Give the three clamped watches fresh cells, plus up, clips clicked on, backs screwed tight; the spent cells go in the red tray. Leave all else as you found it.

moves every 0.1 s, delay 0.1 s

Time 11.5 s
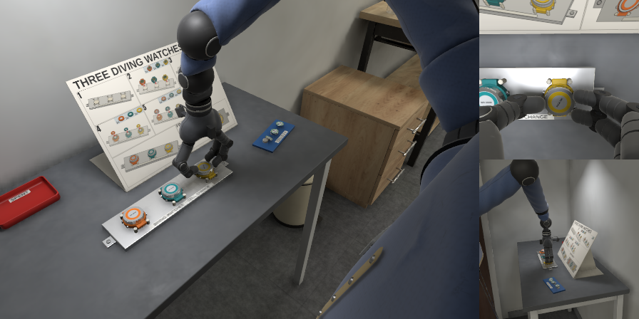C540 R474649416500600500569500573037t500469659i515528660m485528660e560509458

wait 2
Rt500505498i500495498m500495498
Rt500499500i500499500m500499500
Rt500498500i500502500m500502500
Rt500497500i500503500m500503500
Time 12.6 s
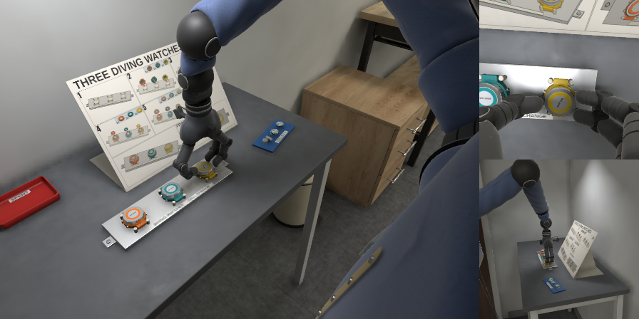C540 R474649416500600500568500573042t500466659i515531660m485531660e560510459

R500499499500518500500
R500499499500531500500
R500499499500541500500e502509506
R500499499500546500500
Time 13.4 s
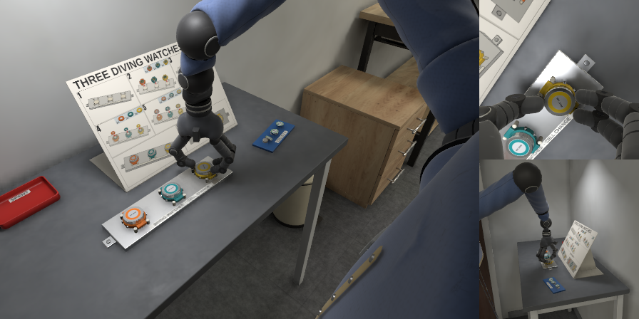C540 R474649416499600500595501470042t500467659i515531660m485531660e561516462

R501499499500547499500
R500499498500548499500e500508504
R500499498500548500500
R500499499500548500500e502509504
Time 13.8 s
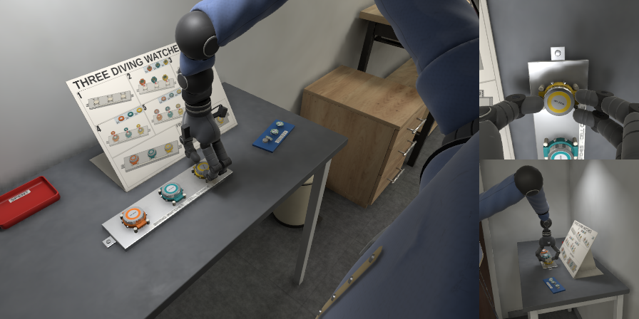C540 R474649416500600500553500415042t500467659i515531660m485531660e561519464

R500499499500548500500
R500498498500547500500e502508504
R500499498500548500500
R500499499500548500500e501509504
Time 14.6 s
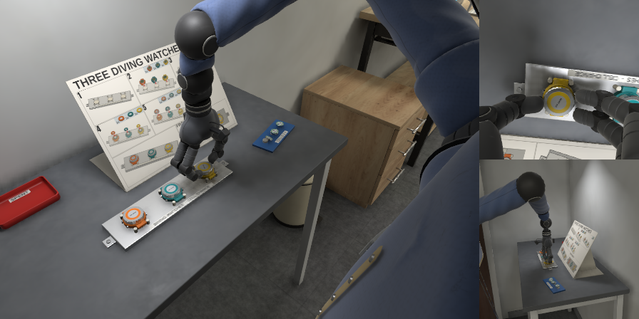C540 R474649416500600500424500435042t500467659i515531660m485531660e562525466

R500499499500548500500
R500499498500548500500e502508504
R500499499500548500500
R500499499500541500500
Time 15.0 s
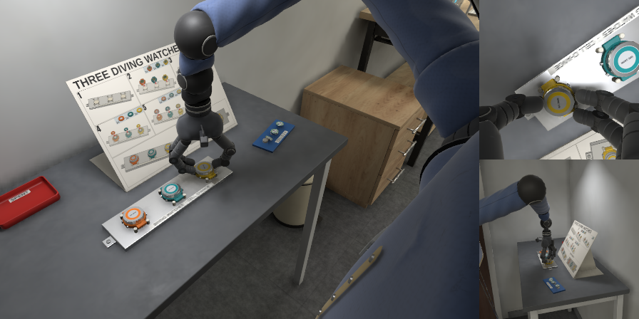C540 R474649416500600500400500502042t500467659i515531660m485531660e562528467

R500499498500529500500e502505502
R500498498500517500500
R500498498500507500500
hold
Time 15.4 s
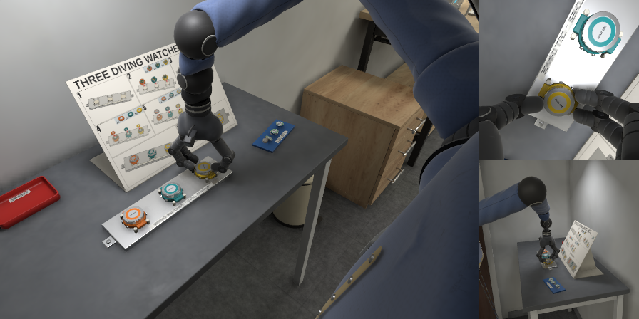C540 R474649416500600500405500531042t500467659i515531660m485531660e562529468

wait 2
Rt500506500i500495500m500495500
hold
Rt500500499i500495500m500495500
Rt500499499i500498500m500499500
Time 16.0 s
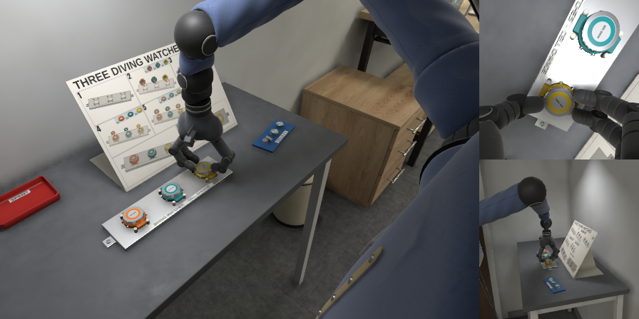C540 R474649416500600500405500531037t500469660i515528661m485529661e562529468

Rt500503497i500497498m500497498
Rt500508497i500495498m500495498
Rm500495498
Ri500495498m500494498
R500499499500494500500t500508497
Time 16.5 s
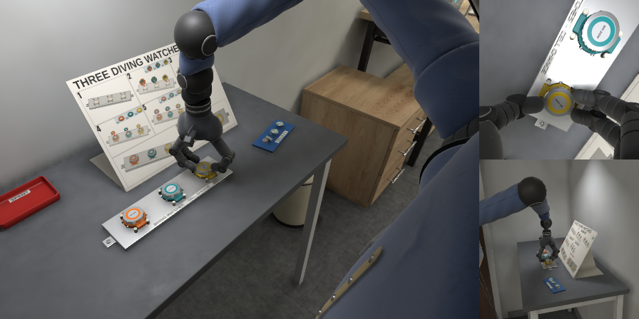C540 R474649416500600500405500531037t500468659i515528660m485528660e562529468

R500499499500482500500i500494497
R500499499500469500500e501497499
R500499499500460500500t500509497i500493497m500493497
R500499499500454500500t500511496i500492497m500492497e500495498
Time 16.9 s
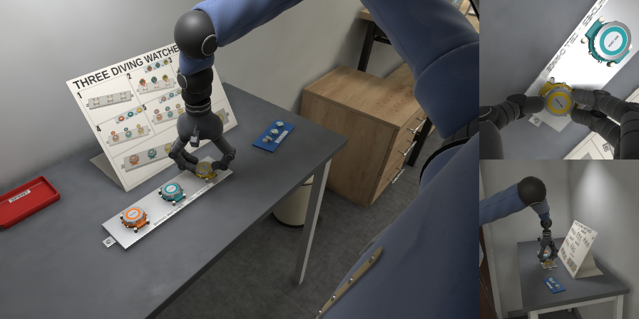C540 R474649416501600500400501498037t500468659i515528660m485528660e562527467

R500499499500452500500
R500499499501452501500e501495498
R499499499500452501500
R499499499500452500500e500495498
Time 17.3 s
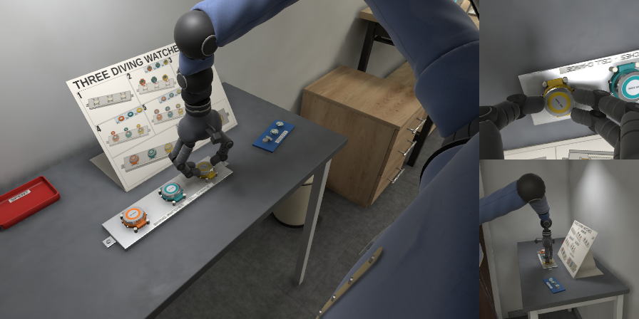C540 R474649416500600500425500434037t500469659i515528661m485528661e562525466

R499499499500452500500
R499499498500453500500e500494498
R499499498500452500500
R499499498500452500500e500495498
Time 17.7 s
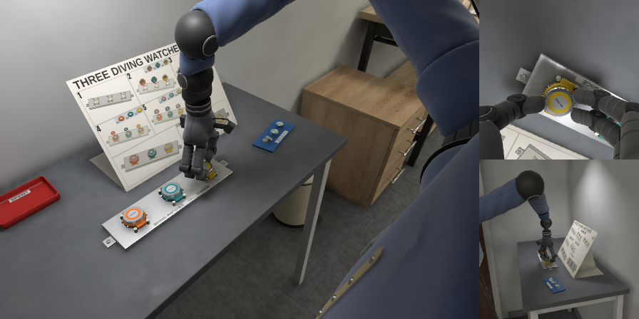C540 R474649416501600500486500401036t500469659i515528661m485528661e561521465

R499499498500451501500
R499499498500452501500e502494498
R499499498500453500500
R499499498501453500500
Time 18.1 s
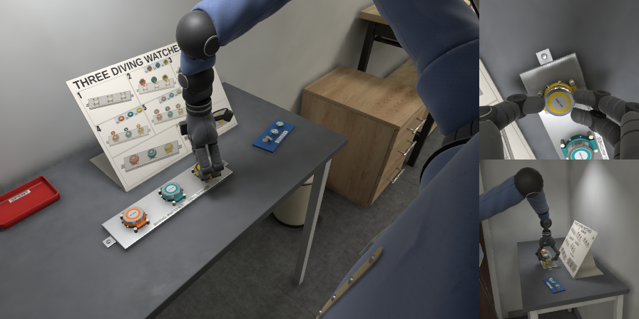C540 R474649416500600500555500416036t500469659i515528661m485528661e561518463

R499499498501452500500e499494497
R500499498500452500500
R500500498500453500500e500494497
R500500498500452500500
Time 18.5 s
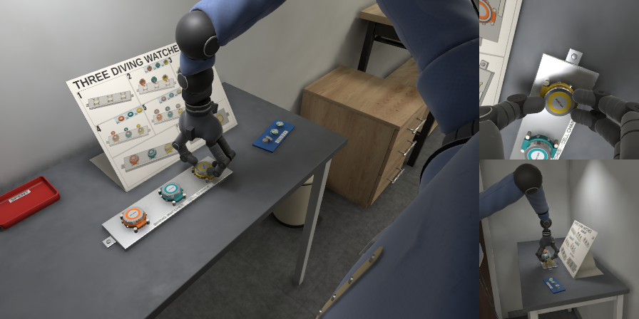C540 R474649416500600500596500472036t500469659i515528661m485528661e561515462

R500500498500451500500
R500500498500452500500e500494497
R500500498500453501500
R500500498501458500500
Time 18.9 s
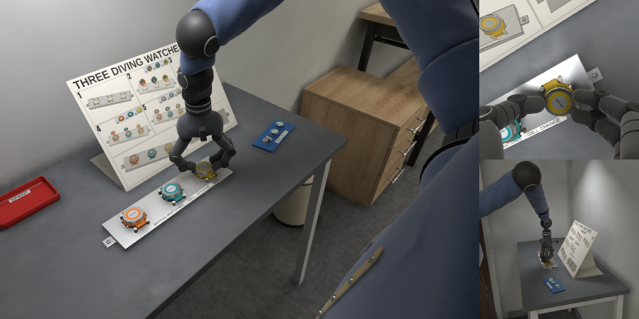C540 R474649416500600500591500542036t500469659i515528661m485528661e560512460

R500500498500470500500e499497498
R500500498500482500500
hold
hold
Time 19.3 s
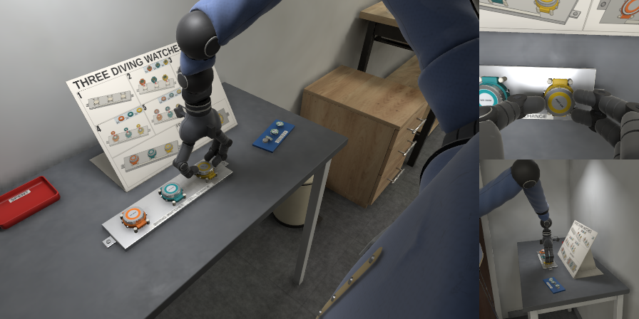C540 R474649416500600500568500573036t500469659i515528661m485528661e560510459

hold
Rt500505498i500495498m500495498
Rt500501500i500499500m500499500
Rt500498500i500502500m500502500
Rt500497500i500503500m500503500
Rt500496500i500504500m500504500
Rt500498500
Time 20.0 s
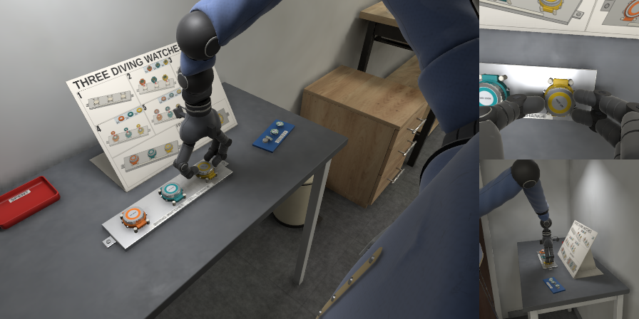C540 R474649416500600500568500573040t500467659i515530661m485530661e560510459

hold
Rt500501499i500500499m500500499
R500498499500506500500
R500498499500518500500t500501500
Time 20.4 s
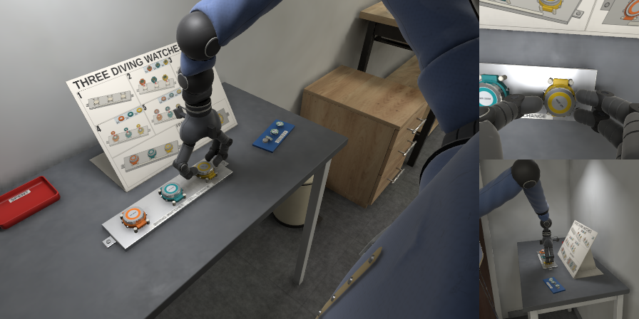C540 R474649416500600500571500571043t500466658i515532660m485532660e560510459

R500499499500531500500
R500499499500541500500e502508505
R500499498500546500500
R500499498500548500500e502508505
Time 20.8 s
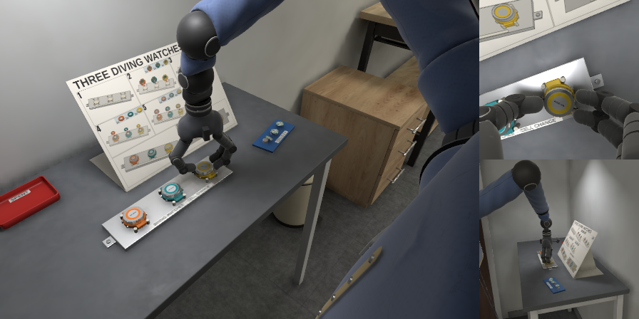C540 R474649416500600500597500522042t500467659i515531660m485532660e561513461

R500499498500548500500
R500499499500548500500
R500499499500547500500e501509504
R500499499500547500500
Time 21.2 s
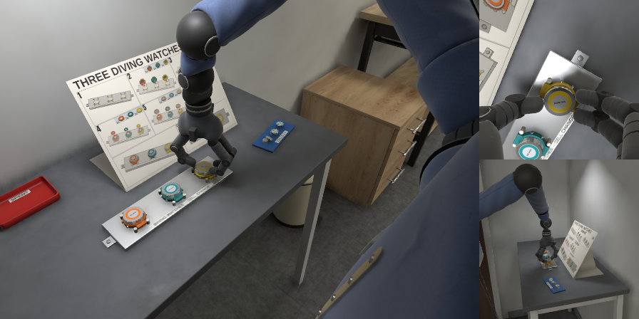C540 R474649416499600500588500453042t500467659i515531660m485532660e561517463

R500498498500547500500
R500499498500548499500e501509505
R500499499500548499500
R500499499500547500500e501507503
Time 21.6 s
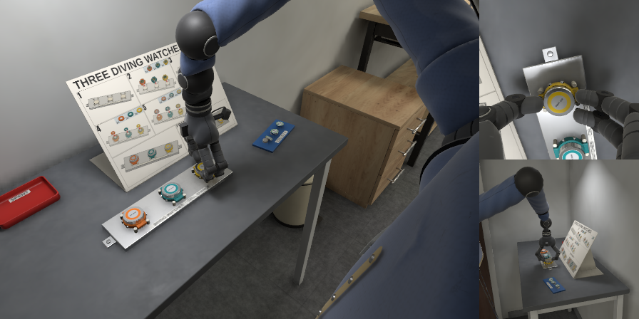C540 R474649416500600500537500407042t500467659i515531660m485532660e561520464

R500499498500548500500
R500499498500548500500
R500499499500548500500e502509504
R500498499500548500500
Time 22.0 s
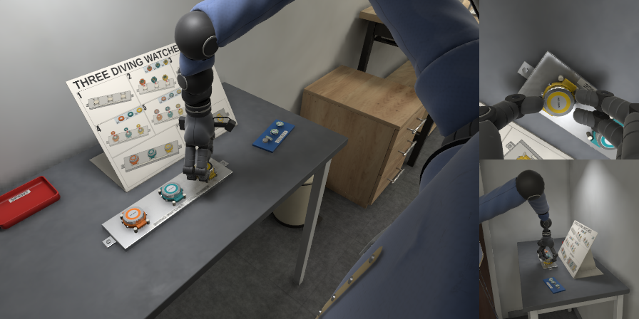C540 R474649416500600500467500406042t500467659i515531660m485532660e562523465

R500498498500548500500e502508504
R500499499500548500500
R500499499500548500500e502508504
R500499499500548500500
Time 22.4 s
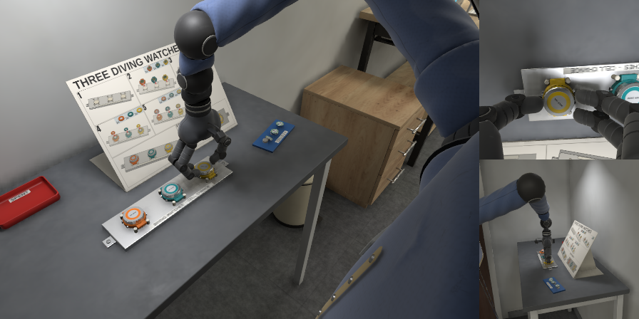C540 R474649416500600500413500450042t500467659i515531660m485532660e562526467

R500499499500547500500e503508504
R500499499500547500500
R500499498500542500500e502507503
R500499498500530500500
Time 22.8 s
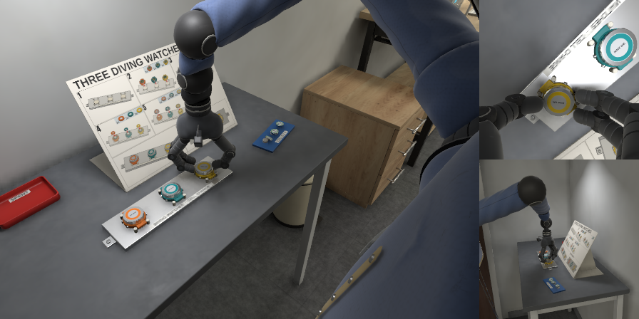C540 R474649416500600500401500516042t500467659i515531660m485532660e562528468

R500499498500517500500
R500498499500507500500
hold
hold
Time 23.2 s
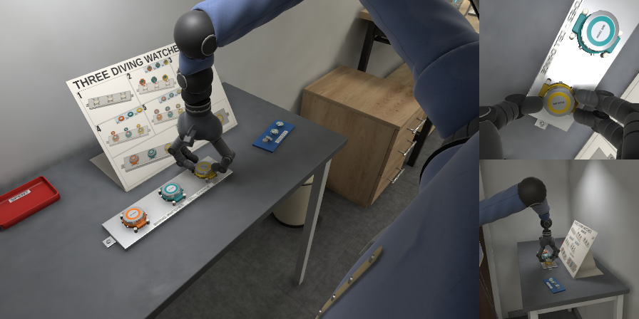C540 R474649416500600500405500531042t500467659i515531660m485532660e562529468

R500499498
Rt500506500i500495500m500495500
hold
Rt500501500i500495500
Rt500499499i500495500m500495500
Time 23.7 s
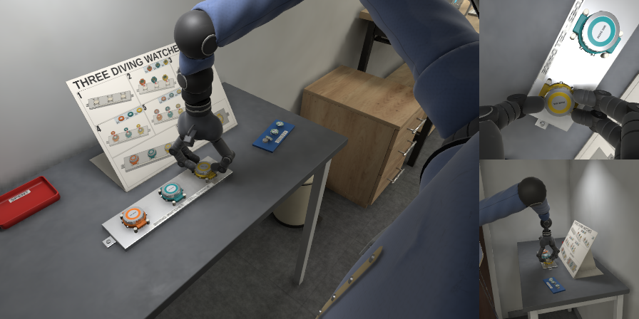C540 R474649416500600500405501531037t500469660i515528660m485528660e562529468

Rt500503498i500498499m500498499
Rt500507497i500496498m500496498
Rt500511496i500494497m500494497
hold
R500499499500494500500t500511496i500492497m500492497
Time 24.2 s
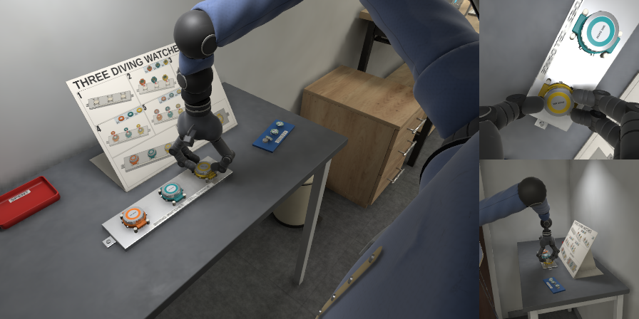C540 R474649416500600500405500531037t500468659i515527660m485528660e562529468

R500499499500482500500
R500499499500469500500e501497499
R500499499500459500500
R500499499501454500500e500494498
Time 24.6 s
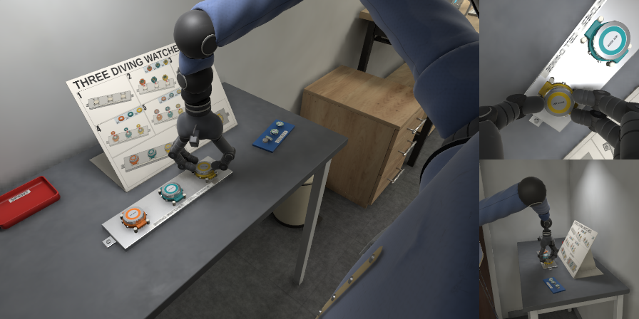C540 R474649416501600500400501499036t500468659i515527660m485528660e562528467

R500499499500452501500
R500499499500452500500e500495498
R500500499500452500500
R499500499500453500500e500494498
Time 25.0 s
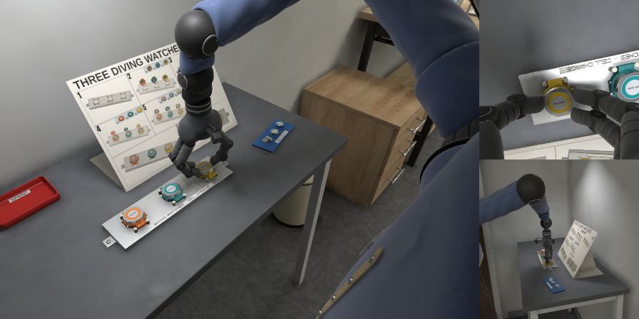C540 R474649416501600500425501434036t500469659i515528660m485528660e562525466

R499500499500452501500
R499500499501452501500e500494497
R499500499501452500500
R499500499500451500500
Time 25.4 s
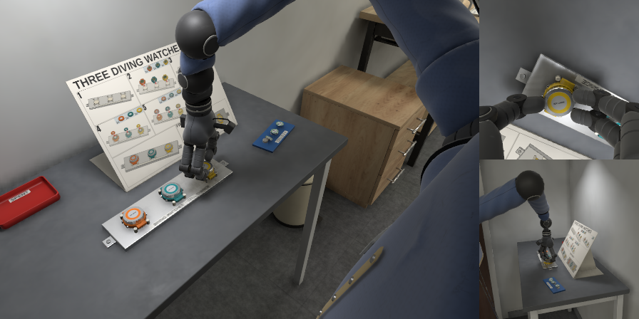C540 R474649416500600500486500401036t500469659i515528660m485528660e561521465

R499500499500451500500e501495498
R499500499500452500500
R499500498501452500500e498494497
R499500498501452500500
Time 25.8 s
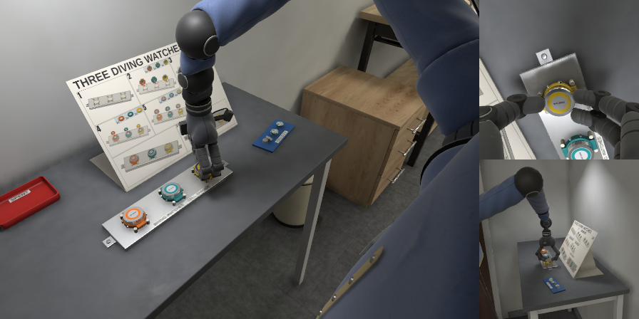C540 R474649416500600500554500416036t500469659i515528660m485528660e561518463

R500500498500452500500e500494497
R500500498500452500500
R500500498500452501500
R500500498500453500500e500495498
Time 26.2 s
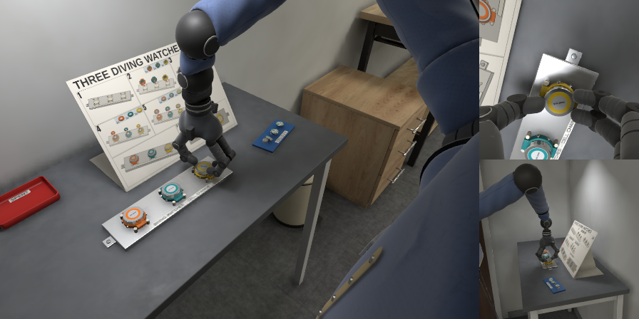C540 R474649416500600500596500472036t500469659i515528660m485528660e561516462

R500500498501452500500
R499500498501452500500e499493497
R500500498500452500500
R500500498500458500500e500495498
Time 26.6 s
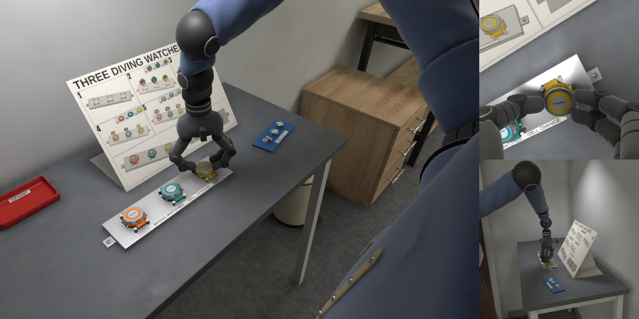C540 R474649416500600500591500542036t500469659i515528660m485528660e560512460

R500500498500470500500
R500499498500483500500
R500497499
R500496499500498501500
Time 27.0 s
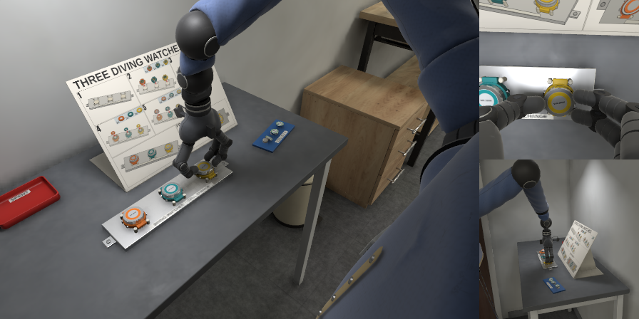C540 R474649416500600500568500573036t500469659i515528660m485528660e560510459

R500496498
hold
hold
hold
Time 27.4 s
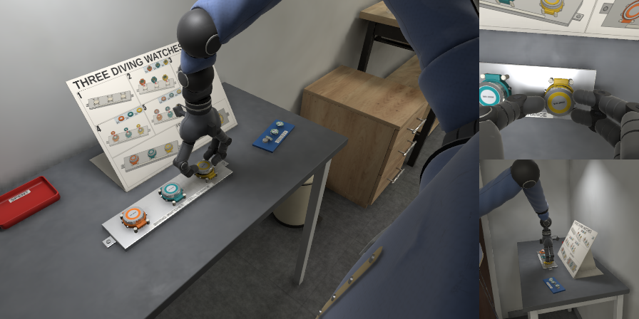C540 R474648416499600500568501574036t500469659i515528660m485528660e560510459

R501496499
R502492499
R506489497
R513488495
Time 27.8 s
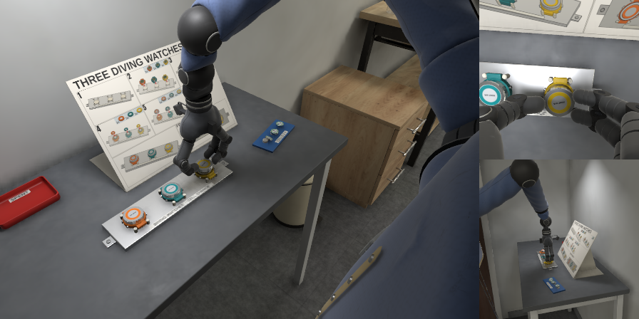C540 R475646416499600500568501573036t500469659i515528660m485528660e562509459

R527490492e523494502
R538494489e530496504
R540498489e531507509
R535502490e528522515
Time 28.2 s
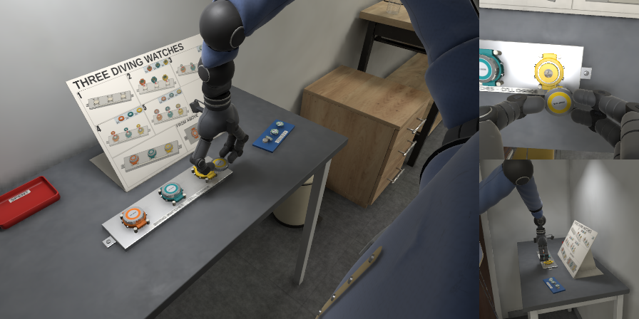C540 R489643412499600500568501573036t500469659i515528660m485528660e574508460

R528508492e520524514
R521514494
R513519495
R507522496500500499500
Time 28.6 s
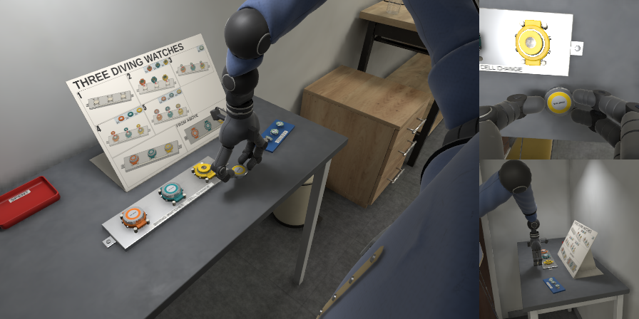C540 R498649410499600500568501574036t500469659i515528660m485528660e579515465

R503519498
R502515499
R500509499
R500504498
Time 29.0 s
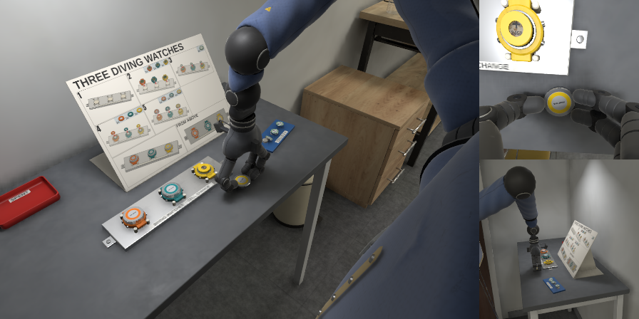C540 R499657410500600500568500573036t500469659i515528660m485528660e577520467

R500501498
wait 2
Rt500505498i500495498m500495498
Rt500500501i500499500m500499500
Rt500498500i500502500m500502500
Rt500497500i500503500m500503500
Rt500496500i500504500m500504500
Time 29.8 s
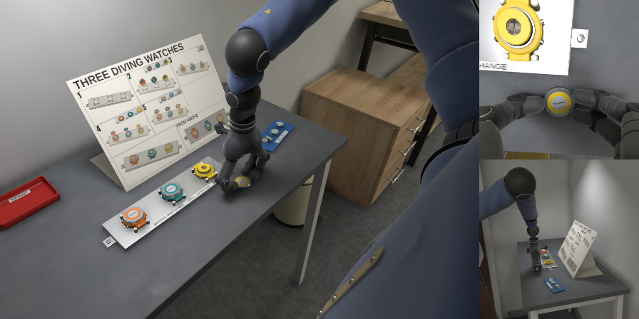C540 R499657410500600500568500573038t500468659i515529660m485529660e576521467

hold
Rt500499500i500502500m500502500
hold
Rt500501500
hold
